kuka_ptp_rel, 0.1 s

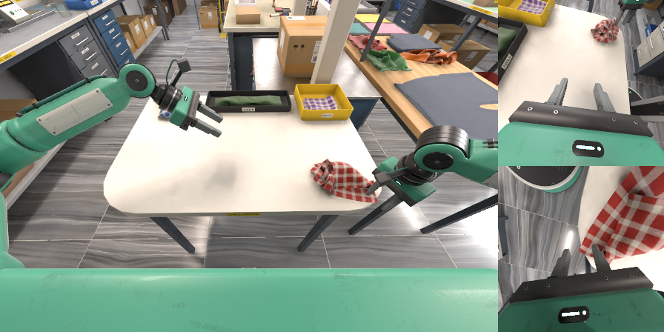R joints 104 85 -112 136 86 -83 -67, 373 -371 19, 0 1 -100, 88 47 0, 43. L joints 75 51 -68 112 111 -59 -34, 543 91 144, 3 -77 -64, -100 -3 0, 53. Torso joints 524. Base. Head 0 52. Camera 129 -1 487, 61 0 -79, 0 -100 0

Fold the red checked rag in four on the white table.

R: PTP_REL {A1 1.76, A2 -0.57, A3 -2.18, A4 -0.24, A5 -0.06, A6 0.58, A7 0.26}
L: PTP_REL {A1 -0.87, A2 0.59, A3 0.72, A4 -0.60, A5 1.44, A6 -0.02, A7 -2.28}
L: GRIP(49.8)
